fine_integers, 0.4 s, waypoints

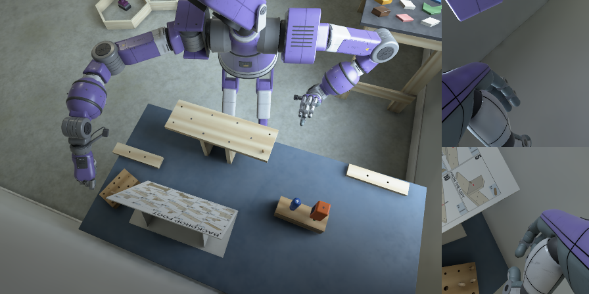R 580 -516 229, 6 -24 -97, 97 24 0, 7, tips 17 31 107, 18 63 108, 6 43 74, -10 40 66. L 282 231 234, 97 -25 -2, 2 15 -99, 45, tips 15 -17 124, 21 -76 125, 4 -77 125, -13 -76 122. Base. Camera 846 58 1194, -40 -11 -91, -11 99 -8
57995,-51555,22895,18137,23153,-2265,741,1736,3064,10668,1804,6279,10771,633,4331,7414,-989,4031,6622,28192,23141,23420,-9587,14609,-12715,4456,1472,-1698,12381,2083,-7644,12548,397,-7663,12525,-1277,-7648,12151,0,0,0

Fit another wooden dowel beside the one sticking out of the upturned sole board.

60457,-54656,7474,19697,21771,-2656,737,1738,3043,10679,1800,6284,10775,647,4346,7360,-988,4031,6632,28203,23139,23407,-9588,14608,-12716,4471,1481,-1706,12383,2086,-7639,12551,400,-7667,12521,-1297,-7662,12194,1,-1,0
